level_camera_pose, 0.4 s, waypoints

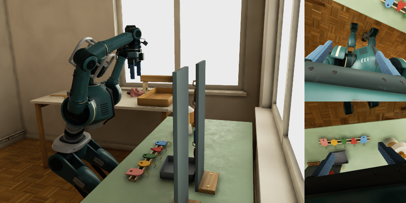R -91 187 1391, 0 100 0, 21 0 98, 110. L -126 162 1653, 0 100 0, -21 0 -98, 110. Base. Camera 599, -1 23 97, 100 3 0
R477547598500600500521500598110 L469541663500600500479500402110 B500500500

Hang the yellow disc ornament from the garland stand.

R477553598 L469547663
